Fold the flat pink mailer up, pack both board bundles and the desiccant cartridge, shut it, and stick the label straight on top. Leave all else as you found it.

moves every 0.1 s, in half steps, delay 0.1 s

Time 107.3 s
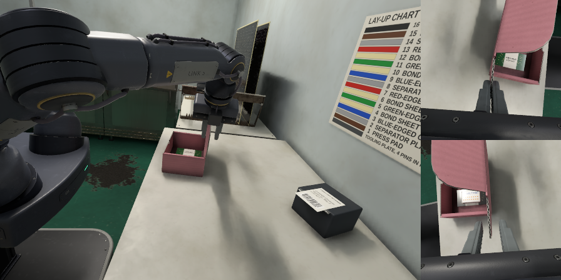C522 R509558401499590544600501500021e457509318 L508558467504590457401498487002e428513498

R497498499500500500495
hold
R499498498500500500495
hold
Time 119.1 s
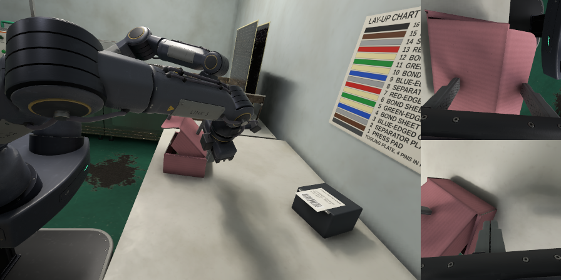C522 R513576400488583554540554426000e458512318 L487564434464593501407464501101e439503471

R521536594
R501538596
R487534586e520526552
R480530571e512520540
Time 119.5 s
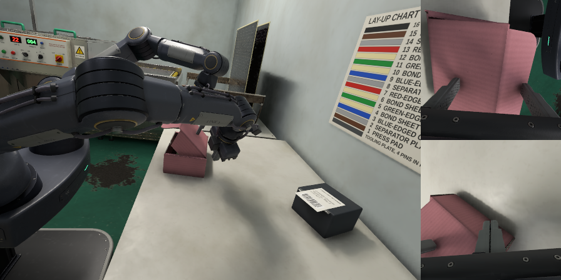C522 R517584419488583554541554426000e467520333 L487565434464593501407464501101e439503471

R478520543
R478506517
R487498500
R493498498
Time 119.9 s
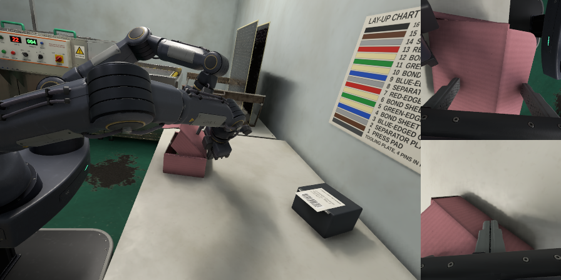C522 R513588427489583554541553426000e468522338 L487565434464593501407464501101e439503471

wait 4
R496498501
hold
hold
L499506498500502492497
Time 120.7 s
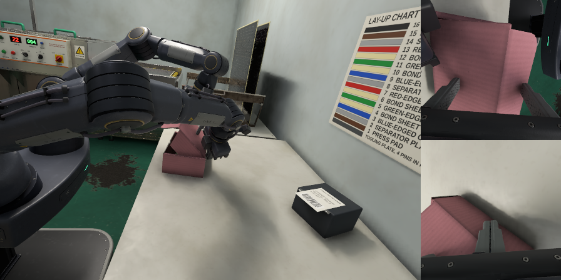C522 R513587427489583554541553426000e468521338 L487565434464593501407464501101e439503471

L501512496498504482495
L501514497499504475500
R498498501 L502514499500502473500
L504514499499500475495
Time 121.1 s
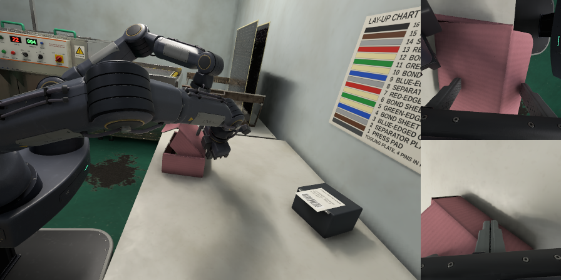C522 R512587427489583554541553426000e468521338 L487567433475597501403475503096e436500474

L506512498499500477500
L506510500499500477495e480490517
L504508501498500480500
L504508499498500482495
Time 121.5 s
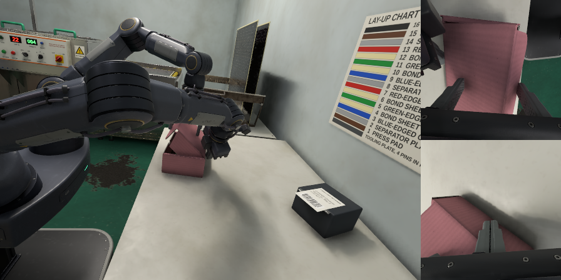C522 R512587427489583554541553426000e468522338 L488569433491600501400491503087e430496477

L502508499501500483500
L500508500500500485495
L498508501500500487500
L498508501500500487495
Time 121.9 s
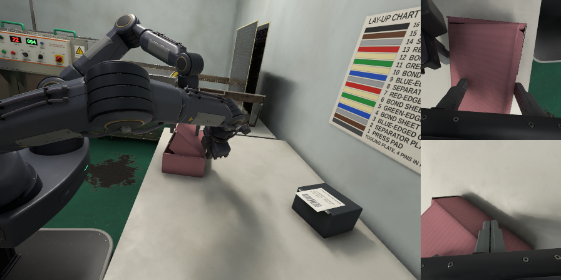C522 R512587427489583554541553426000e468522338 L489571433503600500400503503077e426494479

L498508501500500485500
L492510500500500473495
L488512502500500460500
L485514500499500463495
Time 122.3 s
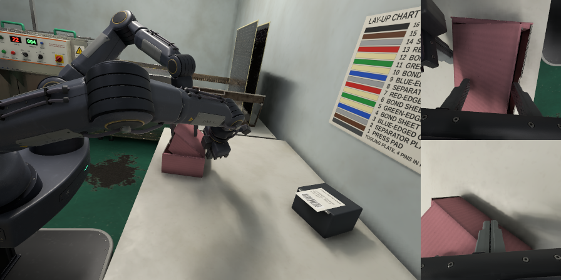C522 R513587427489583554541554426000e468522338 L489573433517599500402517503068e421490480

L490516501497500471500
L494518500499500477497
L496516499500500481500
L496512499
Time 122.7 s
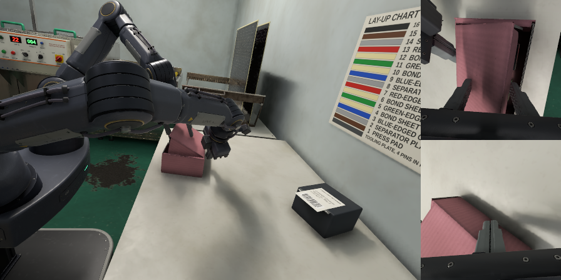C522 R512587427489583554541553426000e468522338 L487576433540592499408540503062e412485480

L496506499
hold
hold
L494500500500500515520
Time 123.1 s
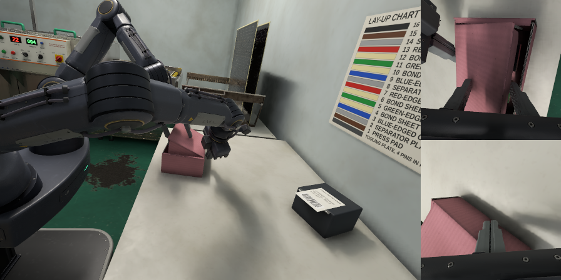C522 R513587427489583554541553426000e468522338 L487577433545589499411545503062e411484479

L490500501502500527500
L487498500502500533500
L487498500500500534500
L487494498499500532500
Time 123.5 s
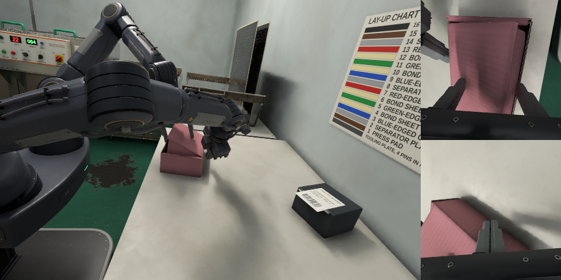C522 R513587427489583554541553426000e468522338 L485577433528596500404528503083e414487480

L485496498502500533500
L485496498502502535500
L487498498501502531500
L487506500500500519500
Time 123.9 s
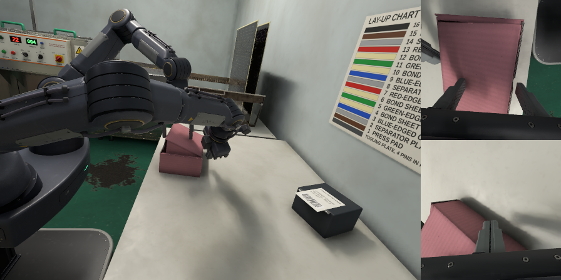C522 R513587427489583554541553426000e468522338 L483576433507600500400507503083e421491480

L489516499
L492522500
L494522500
L494518500
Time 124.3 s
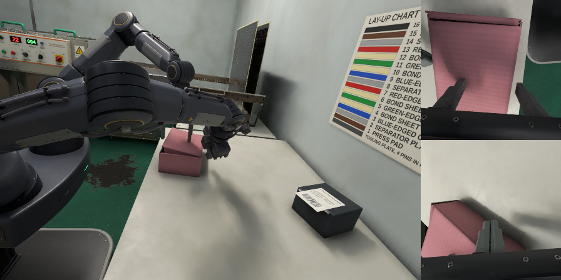C522 R512587427489583554541553426000e468522338 L482578433502600500400502503082e424492480

L496516499
L496516499
L496514499e514514504
hold
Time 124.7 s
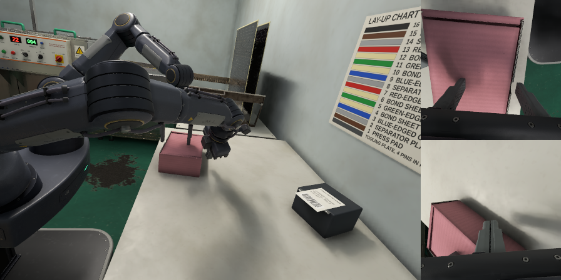C522 R512587427489583554541553426000e468522338 L481581433502600500400502503082e424493480

hold
hold
R514468471 L500474506495496506460
R526438442 L508442512490488503460
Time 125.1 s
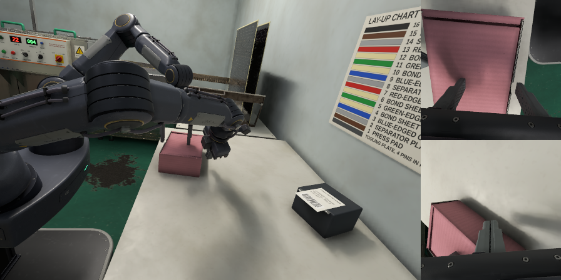C522 R513587427488583554541553426000e468522338 L481581433503600500400503503083e424494481

R519422427499502498500 L522438524480476496460
R500422427497508497535 L532458536470464491500
R481430424491522492500 L541472544463458489460
R460442426485536486500 L541476546463458489460
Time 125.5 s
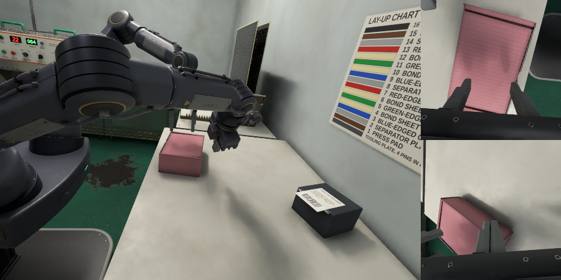C522 R516571411493584553538551423000e463514330 L487570440508598484402505482057e418492485

R447456431480548481500 L541476546465458488460
R446464433476552478500 L541476546465458488460
R458468431472546471500 L544476547464458486467
R482474430468534466500e415436510 L540478546467460487500
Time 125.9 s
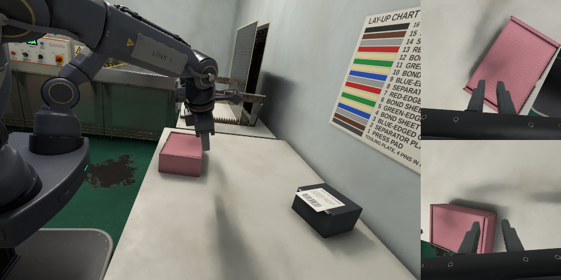C522 R506562396522590537515534407035e442491321 L496565449524590464413504451011e410493493

R526484435466508465500 L519488540469464489500
R566494442463482463500 L497500532476470491500
R587500450462468464500 L491502519486482496500
R593500454462462464500
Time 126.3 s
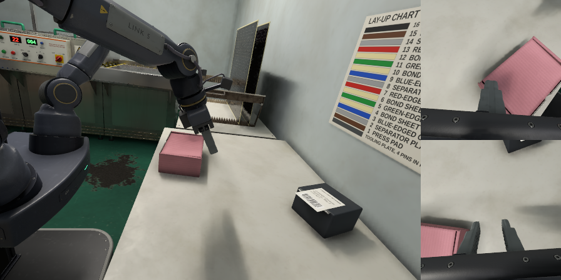C522 R514560383547587515521505402035e431483323 L500564458541579455428498431000e403493499

R595500456462462466500 L497500499
R597500455464462465500
R596498458463462463500
R596498458463460463500 L497498499
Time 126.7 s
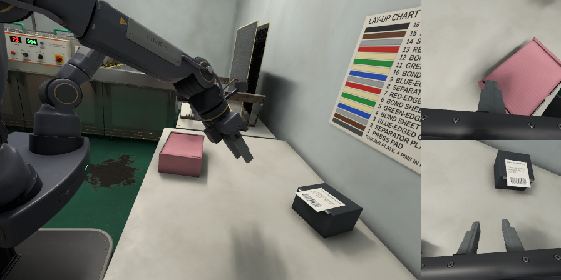C522 R534560374565575508544472415035e437486325 L499564458541579454428497430000e402493499

R594498458462460464500
R592498459463462463500e536532495
R585500463463462463500e536534495
R576506468464462465500e536538493
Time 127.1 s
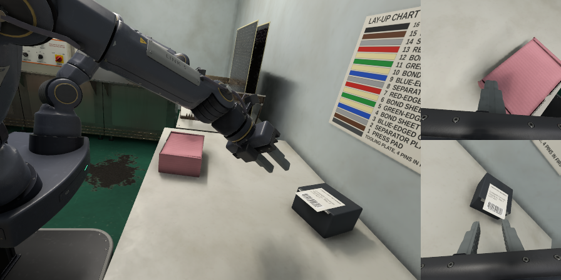C522 R554560366581558511553438442035e444492324 L499564458541579454428497430000e402493499

R548514479470468470500e533546471
R527520487475474474500e530560441
R519522492476474476500e528576422
R513530494470470472500e525602406
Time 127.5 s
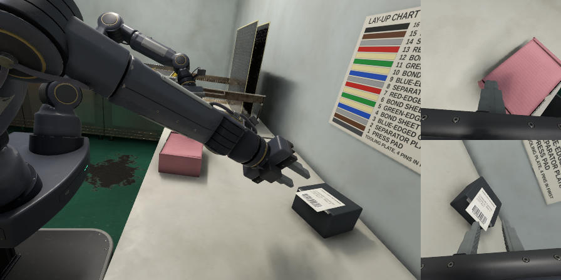C522 R564564362588544519548418470035e450501318 L499564458541579454428497430000e402493499

R507538496467464466500e520632395
R501540497466462465500e511648402
R499540496468466466500e502654420
R499524498480478477500e498606454
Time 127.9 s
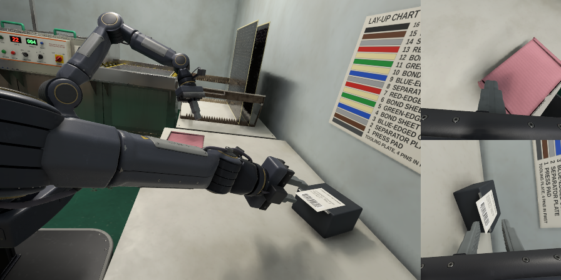C522 R565572361589530533531405502035e454526298 L499564458541579454428497430000e402493499

R499508498e499550484
Re499512496
R496500501500500500500
hold
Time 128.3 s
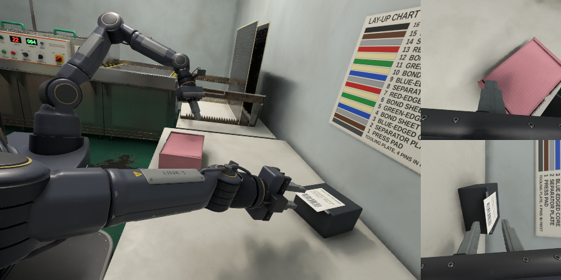C522 R566574361589526538524403510035e454540292 L499564458541579454428497431000e402493499

R501500502500500500495
R514504506
R529512514e524524524
R537514518e528530529
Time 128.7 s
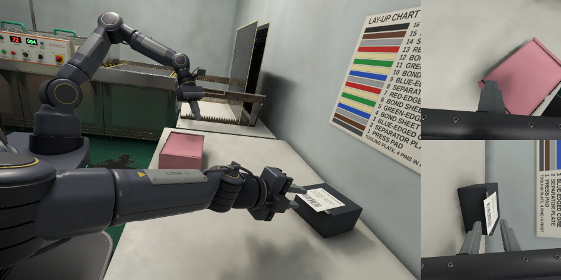C522 R568575362589526538524403510030e455540293 L499564458541579454428497431000e402493499

R536512516e526528530
R531506513e524516530
R524504511e515512522
R513502507
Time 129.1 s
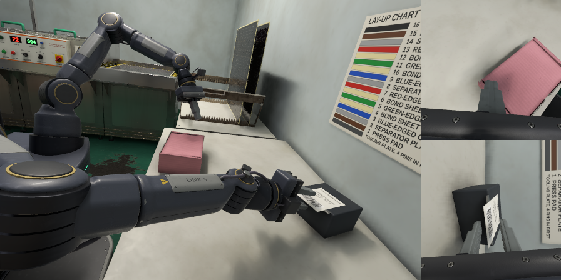C522 R576578365589526538524403510030e460545299 L499564458541579454428497430000e402493499

hold
hold
R497498499500500500470
hold
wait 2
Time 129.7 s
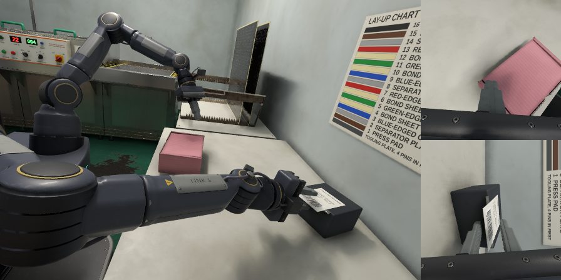C522 R577578366589526538524403510030e461546300 L499564458541579454428497430000e402493499

hold
hold
hold
hold
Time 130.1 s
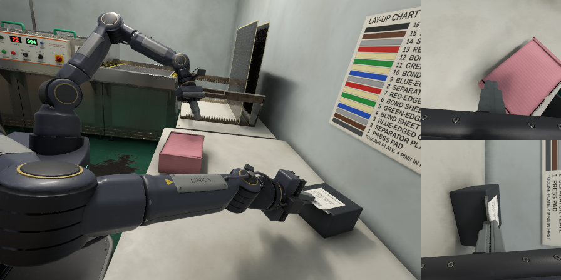C522 R577578366589526538524403510000e461546300 L499564458541579454428497430000e402493499

R497492499
R497482499
R497474499e498484501
R494470502e498484501
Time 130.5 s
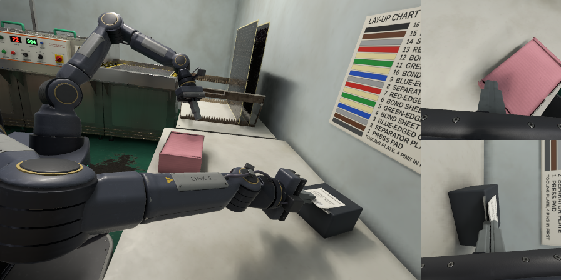C522 R577576366589526538524403510000e461545300 L499564458541579454428497430000e402493499

R484456509500502500500e496468501
R470444518500504500500e491460497
R448460529500506500500e488480487
R432482538500508500500
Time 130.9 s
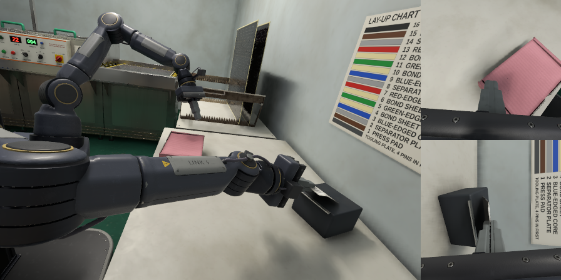C522 R574568368589526536524403509000e459539299 L499564458541579454428497431000e402493499

R425494542500510500500
R423496543499510498500
R421498543499510498500
R424498545500510500500
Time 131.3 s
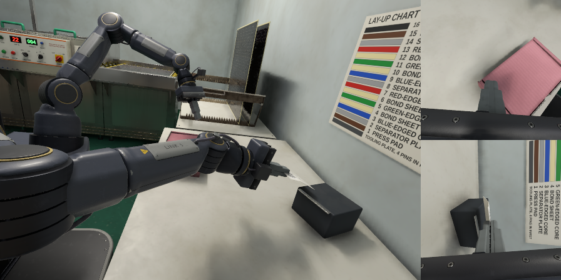C522 R558566376592526530524403508000e457540296 L499564458541579454428497431000e402493499

R426498544500510500500e510486518
R422498545500510500500e514486525
R423498543500510500500
R424498545500510500500
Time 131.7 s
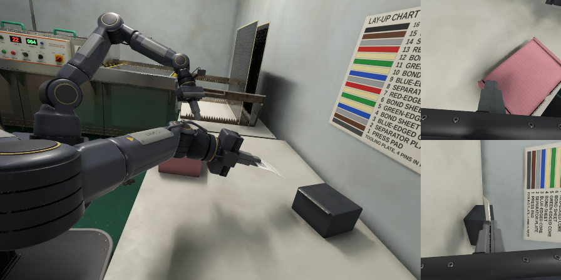C522 R542566385594526523525403506000e459539299 L499564458541579454428497431000e402494499

R424500545500510500500
R423500543500510500500
R425500542500510500500e529504554
R421498543500510500500e528488569
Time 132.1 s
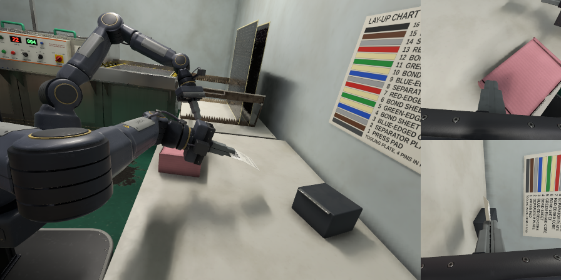C522 R526566395595525516525403504000e464538308 L499564458541579454428497430000e402493499

R423498543501510502500e519452582
R421498543500510500500e511426595
R425498542500512500500e503424604
R423498543500512500500e495428611
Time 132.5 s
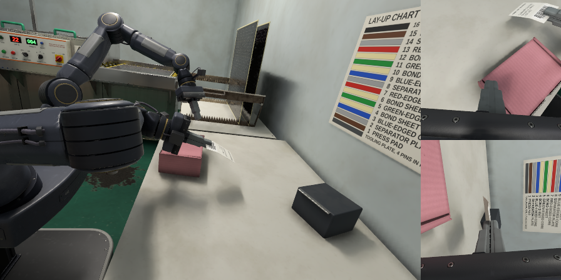C522 R509566404596526510525403502000e468529325 L499564458541579454428497430000e402493499

R423498543498510501500e484434612
R425498542498510501500e476442610
R429502549501510502500e468450613
R436504558501508502500e460456613
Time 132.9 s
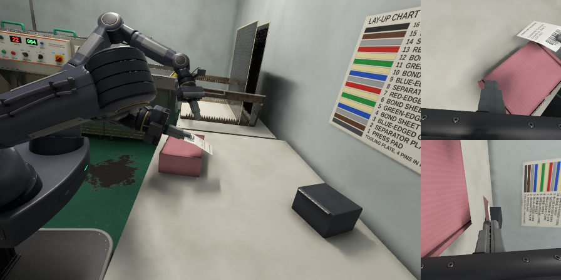C522 R493565413597525502525403501000e465515349 L499564458541579454428497431000e402493499

R456510566500506500500e457468605
R478514570e460482592
R490514562e466490571
R495510545e473492548
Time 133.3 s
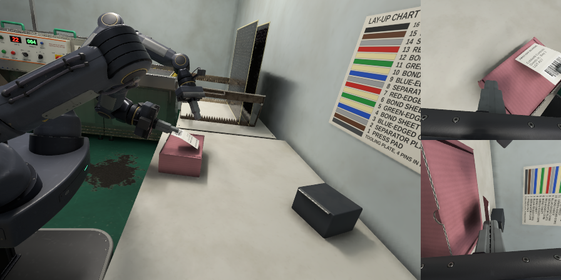C522 R483568427597525497525403500000e456508372 L499564458541579454428497431000e402493499

R499506523e485496526
R500500508
hold
hold
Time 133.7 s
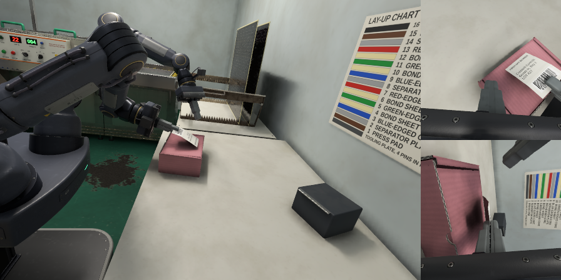C522 R483569434597525497525403500000e453507379 L499564458541579454428497431000e402493499

hold
hold
R499498496
hold
hold
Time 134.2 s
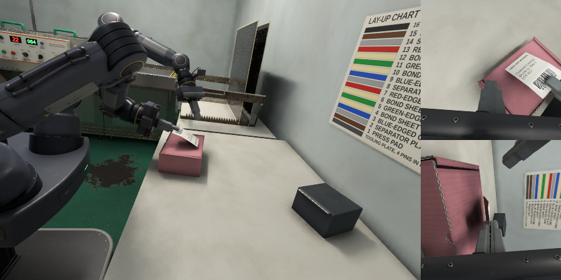C522 R483569434597526498526403500000e453507379 L499564458541579454428497431000e402493499

hold
R497508499 L497504476
R495518497e493502513 L496512455
R495522497e489500518 L498514446499502498500
R495520497e491500518 L498514446
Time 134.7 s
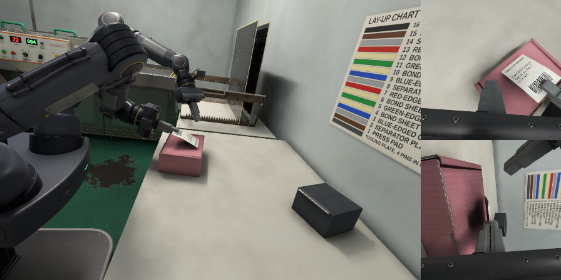C522 R483571434597526498526403500000e452507380 L499565454541579454428497431000e403493498

R497520499e496506514 L498514446
R497516499 L499514448
R497512499 L497512457
R497508499 L498510465
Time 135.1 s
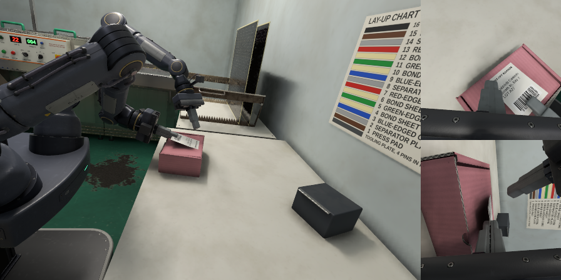C522 R482576434597526498526403500000e451508383 L499569442541578453428497431000e407493495

L497518470
L497526471
L498530473
L498532480
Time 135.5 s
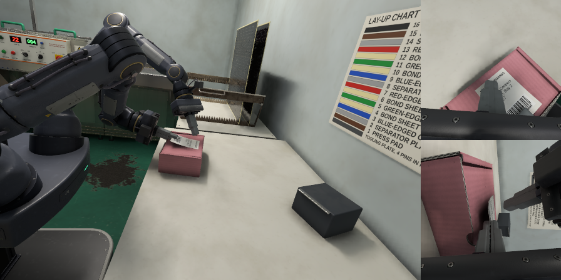C522 R482577434597526498526403500000e451509383 L499573436541578453428497431000e411493493

L498528488
L498522494
L497510497
L497508497
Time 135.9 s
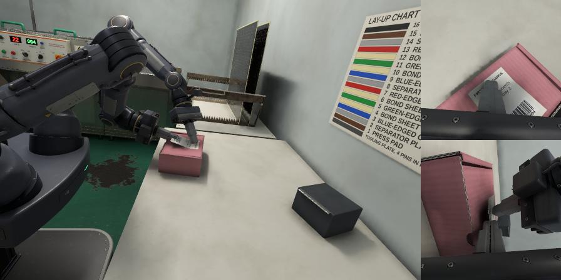C522 R482577434597526498526403500000e451509383 L499578433542578453428497431000e414495493

hold
hold
R499498498500500500512
R499496498
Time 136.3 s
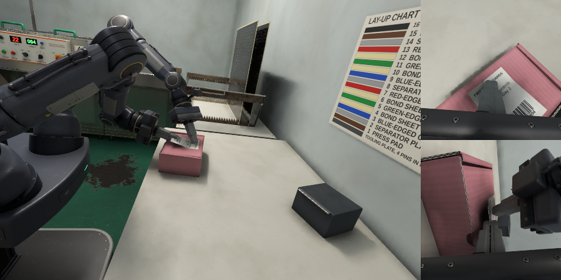C522 R482577434597526498526403500000e451509383 L499578433542578453428498431000e414495493

R499494498
R495494497 L497506497
R477494499e485488511 L497498497
R454494500e466478525 L495488497
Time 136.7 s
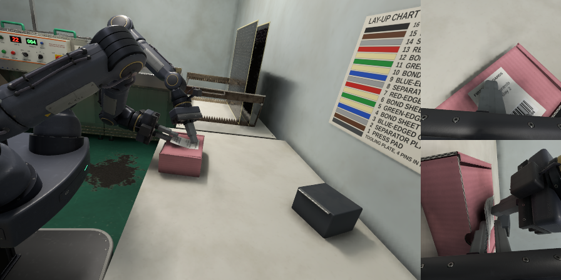C522 R482576434597526498526403500012e451509383 L499578433542578453428498431000e414495493

R439494500e456472533 L483482499
R447492491500500500528e453470525 L466484498
R465484454e456450495 L458494500
R485474412e473440454 L460506500
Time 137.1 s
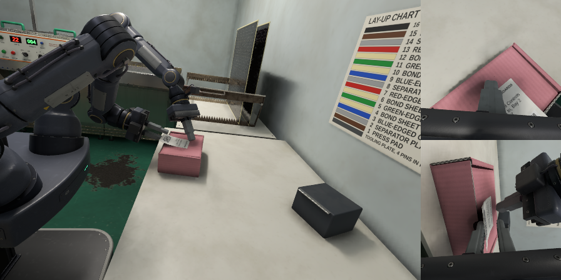C522 R472575433597526498526403500026e443503388 L495576433541578453428497431000e410492493

R493468391 L474512498
R493470389 L491516499
R493468389500502500500 L497514499
R493470395 L499510498
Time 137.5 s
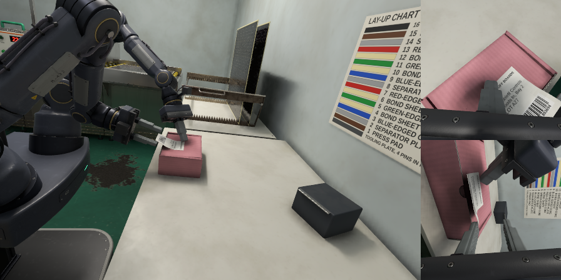C522 R470569413597526498526403500040e438491376 L490578433541578453428497431000e407491493

R495482437 L497508499
R499492475 L497506499
L497498499
L495486497
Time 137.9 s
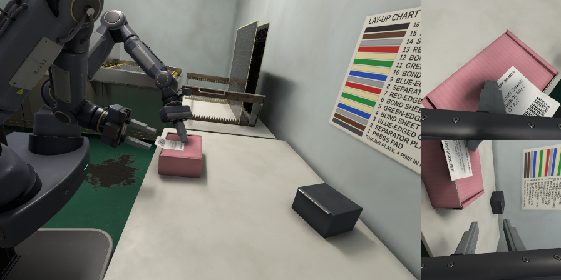C522 R469565399597526498526403500040e436485364 L490579433542578453428498431000e408492494

L480480498
L465482501
L458496500
L462506499
